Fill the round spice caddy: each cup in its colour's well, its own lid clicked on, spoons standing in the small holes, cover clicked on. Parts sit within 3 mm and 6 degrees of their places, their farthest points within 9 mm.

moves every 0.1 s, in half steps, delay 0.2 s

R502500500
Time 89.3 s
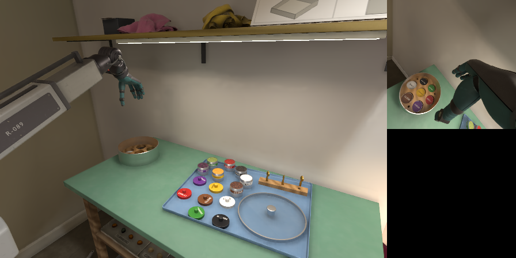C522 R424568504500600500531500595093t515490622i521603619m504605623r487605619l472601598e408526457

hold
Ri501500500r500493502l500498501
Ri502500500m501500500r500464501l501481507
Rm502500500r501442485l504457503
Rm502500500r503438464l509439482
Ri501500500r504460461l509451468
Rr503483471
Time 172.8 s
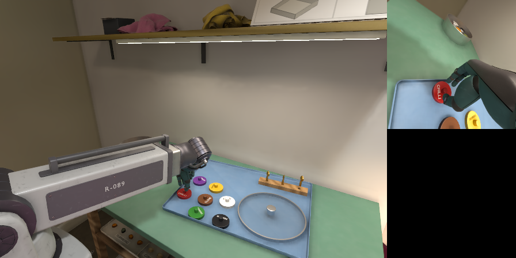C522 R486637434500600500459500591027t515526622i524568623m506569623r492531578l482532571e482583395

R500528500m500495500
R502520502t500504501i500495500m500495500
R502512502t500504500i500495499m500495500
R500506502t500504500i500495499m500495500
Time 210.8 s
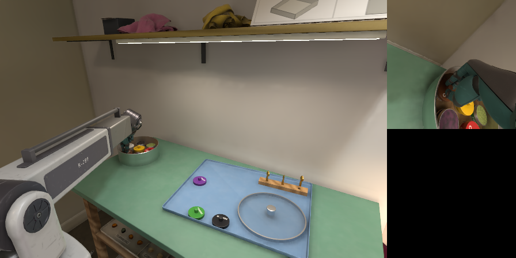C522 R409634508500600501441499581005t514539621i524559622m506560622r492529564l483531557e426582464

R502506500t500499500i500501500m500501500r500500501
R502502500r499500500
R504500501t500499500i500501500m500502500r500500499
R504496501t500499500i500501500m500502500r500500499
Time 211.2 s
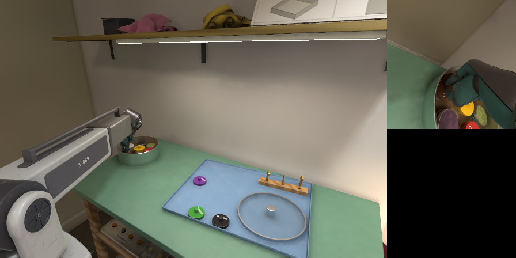C522 R409634508500600500441500581007t515538621i524560622m506560622r492529565l483531557e425582464

R507474497t499497500i500503501m500504500
R513450486t500492500i500508500m500508500r500500503l500500503
R540442456t500491501i499509500r499501506l500499506
R568450425i500506500l499501509
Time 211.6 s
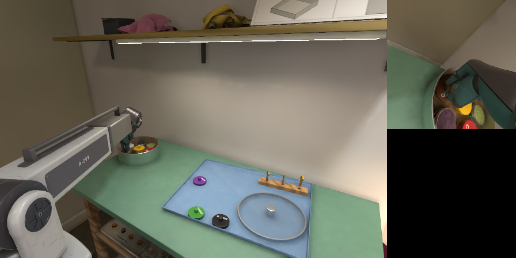C522 R410631508500600500441500581012t514536621i524562623m506563622r492529565l483531557e426580464

R588472404t500496501i500501500m501500501l500500505
R593492397i500499499r500501503l500501503
R596508395r500501503l500501502
R596514393t501499500r500501503l500501502
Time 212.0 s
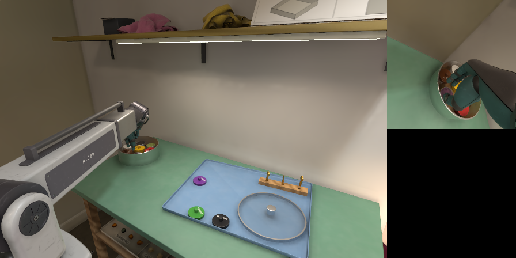C522 R423622492500600501441499581026t514528622i524569623m506569623r492530572l482531564e435572450

R596518395r500501503l500501502
R596518395r500501503l500501502
R594518395r500500503l500501505
R594518395
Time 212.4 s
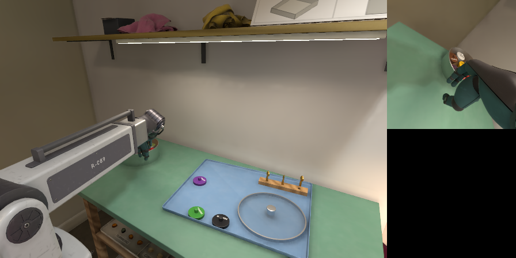C522 R442625470499600501441499581026t515527622i524568623m507568623r492531575l482532566e450574430

R596520395l500500503
R597518397
R599518400
R601518402
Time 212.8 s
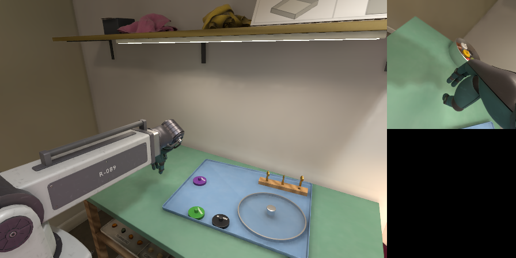C522 R461628448499600501441499581026t515527622i524568623m507568623r492531578l482533570e464576410

R599520400
R596518395
R590520394
R581520399
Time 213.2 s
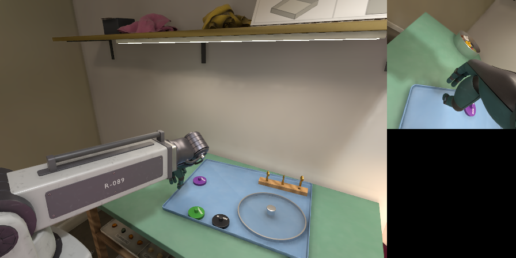C522 R481632427499600501441499581026t515527622i524568623m507568623r492531578l482532571e480579393

R565520422
R546518447
R525512474
hold
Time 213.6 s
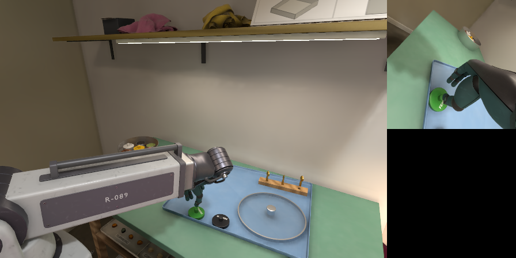C522 R496635409499600501441498581026t515527622i524568623m507568623r492531578l482532571e493582378

hold
R502502502
hold
hold
hold
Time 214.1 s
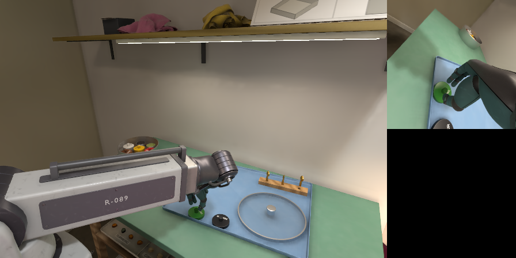C522 R498636407500600500441499581026t515527622i524568623m507568623r492531578l482532571e496583375

R499502504
hold
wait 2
R500514502t500504500i500499500m500495499
R500526502t500505500i500497500m500494499
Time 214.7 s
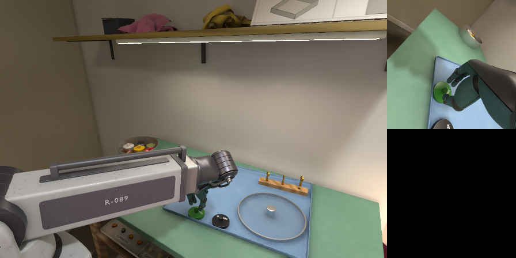C522 R498636407500600500441500581026t515527622i524568623m507568623r492531578l482532571e496583375

R501528504t500505500m500494500
R502520502t500504500i500497500m500495500
R500512502t500504500i500497500m500495500
Rt500504500i500497500m500496500
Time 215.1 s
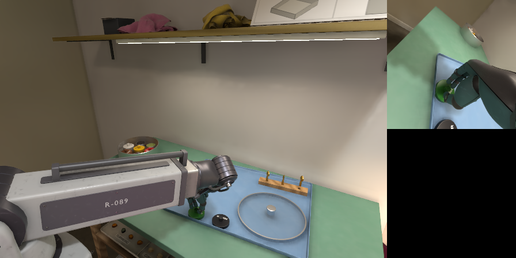C522 R498641407500600500441499581017t515531622i524566623m507562623r492531578l482532571e496586376

Rt500504500i500497500m500499500
Rt500504500i500497500m500501500
R502502502t500499500i500497500
Ri500496500
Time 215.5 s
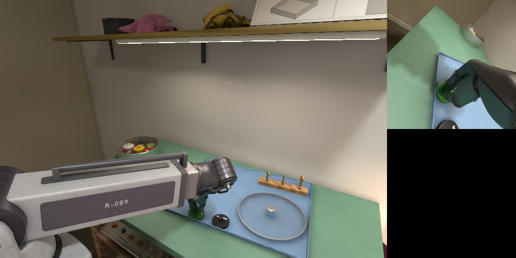C522 R498642407500600500441499581011t515535622i524562623m507559623r492531578l482532571e496588376

Rt500503499i500499500m499497499
Rt500509497i500498499m499495498r500500497l501500498
Rr500499496l502499496
Ri499497499r500499496
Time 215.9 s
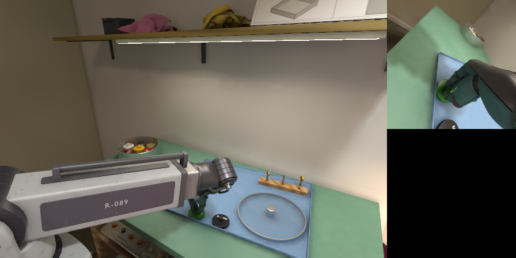C522 R498642407500600500441500581009t516535622i524559622m506559623r492531578l482532570e496588376

Rt500508497i499496499m500495498r500499496l501499496
Rt500509497m500494498r500499496l501499496
Ri499496499r500499496l501499496
Ri499496499r500499496l501500496
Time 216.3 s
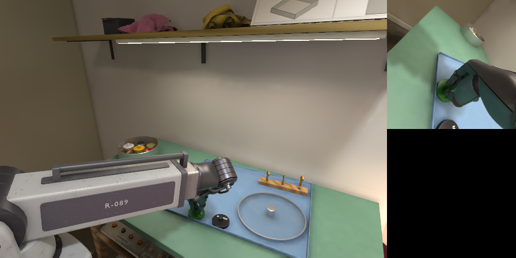C522 R498642407500600500441500581006t516537621i523559622m506559623r492530574l483531565e496588376

Rt500510496r500499496l501500496
R500496502i499495499r500499496
R500478502m500494497r500499496l500500497
R496458509t500510496r500499496
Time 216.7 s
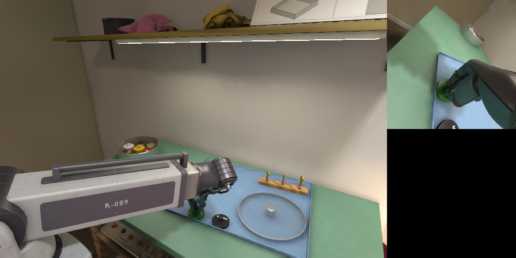C522 R498642407500600500441499581006t516537621i523559622m506558623r492529569l484531560e496588376

R478448545t500511496r500500496l500500498
R458448586
R443460614t501513495i499495498m500493497
R437472627500500500500r500501498
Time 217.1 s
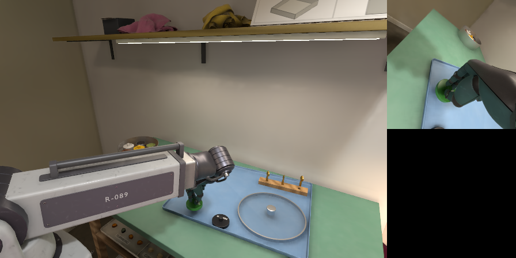C522 R495633413500600500441500581006t515537621i523559622m506558622r492528566l483531557e494582378

R436482631
R436486631t500513495i499494499r499501498
R436488631
R436488633
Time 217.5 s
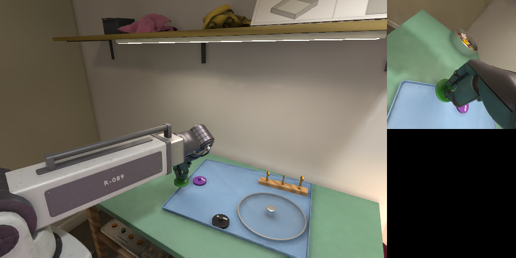C522 R482628438500600499441501581006t516537621i523559622m507558622r492529564l483531557e485576399

R436488633
R436488631
R436488631
R436488631
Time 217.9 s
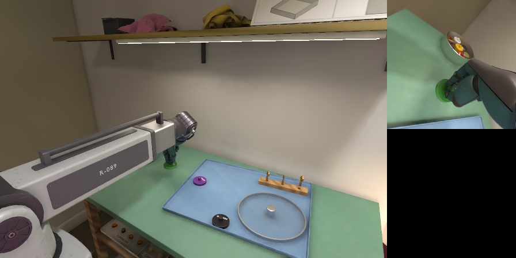C522 R471625462500600499441501581006t515537621i523558622m507558623r492529564l483531556e476574422

R436488631
R434488631
R436488631
R436490631
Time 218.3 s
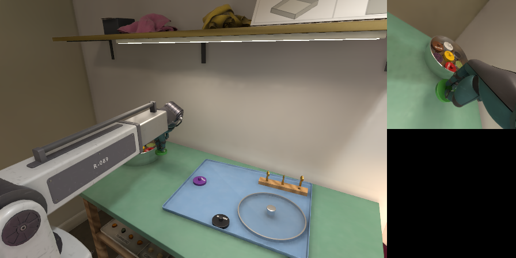C522 R456622492500600499441501581006t515537621i523558622m507558623r492529564l483531556e466572447

R439494629
R442502622
R455514592
R471524560
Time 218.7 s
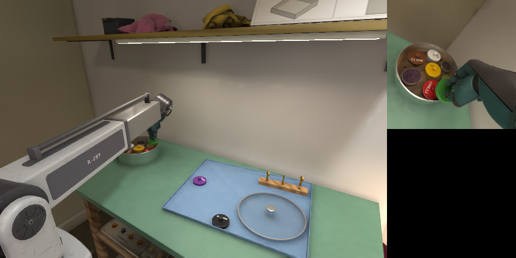C522 R443620518500600499441501581006t515537621i523558622m507558623r492529564l483531556e456570472

R489518528
R498508510
hold
hold
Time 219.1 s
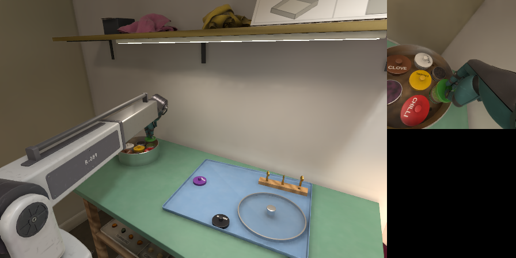C522 R437624529500600499441501581006t515537621i523558622m507558623r492529564l483531556e450573485

hold
hold
R502498498
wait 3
R502520500
R502540500
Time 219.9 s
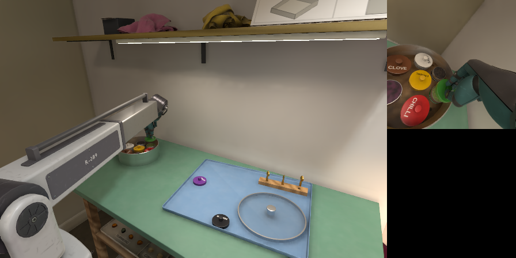C522 R437624529500600500441500581006t515537621i523558622m507558623r492529564l483531556e450573485

R502540500
R502530500
R502522500
R502520500
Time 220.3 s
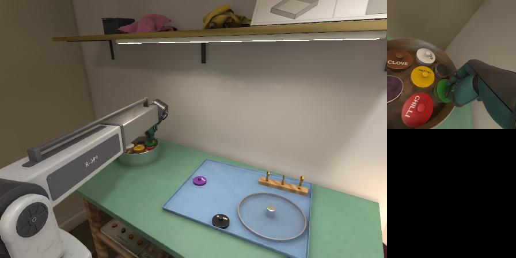C522 R437630529500600500441500581006t515537621i523558622m507558623r492529564l483531556e450578485

R502518500
R502518500
R502520500
R502524500
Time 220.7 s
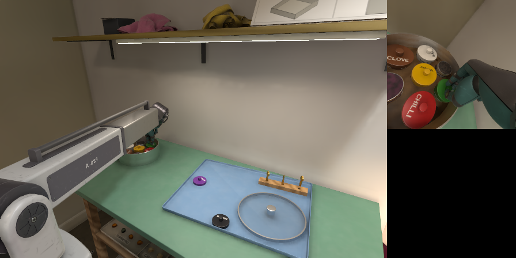C522 R437634529500600500441500581005t515537621i523558622m507558622r492529564l483531556e450581485

R502524500t501514495i499496499
hold
hold
R502516500t501507498i500498500m500496499r500500499
R502508500t500499500i500499500m500499500r500500499
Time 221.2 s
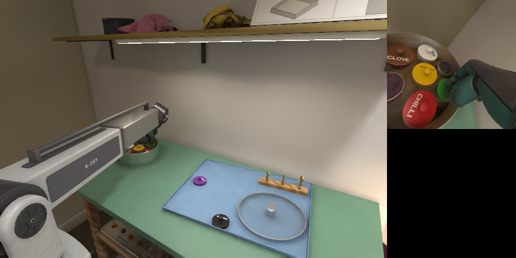C522 R437634529500600500441500581005t515538621i523558622m507558622r492529564l483531556e450582486

R502504500i500501500m500501500r499500500
R502502500r499500500
R502500500t500499500i500501500m500502500r500500499
R502496498i500501500m500502500r500500499
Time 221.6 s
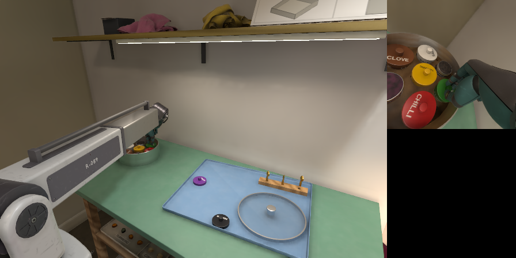C522 R437634529500600500441500581008t516536621i523559622m507559622r492529564l483531556e450582485

R505474497t499495500i500505501m500506500r500500501l500500501
R512452488t499491500i500510500m500509500r500501505l500501505
R535446462i500508500m500507500r500501506l500499507
R563452432500498500500i500504500l500501507
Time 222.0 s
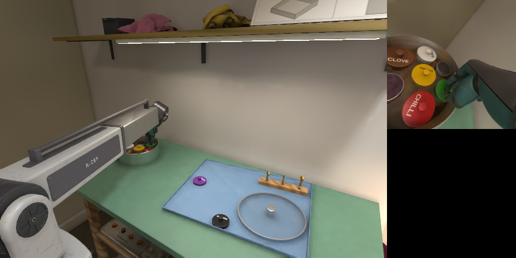C522 R438631529500600500441500581014t515533621i523563623m507563622r492529565l483531557e450580485

R581474411500496500500r500500506
R588494402500496500500t500499501r500500505l500501503
R588512402500496502500r499500504l500501502
R588518402498496500500r499502504l500501506
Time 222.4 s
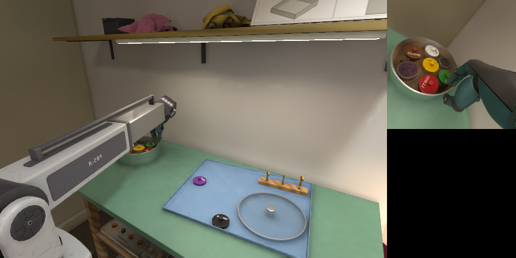C522 R451623514500600500440500580027t515527621i523569623m507569623r492529573l482531564e459572473

R591522400498494500500
R590522402498494500500l500501502
R588522404l500500502
R588524402498496500500
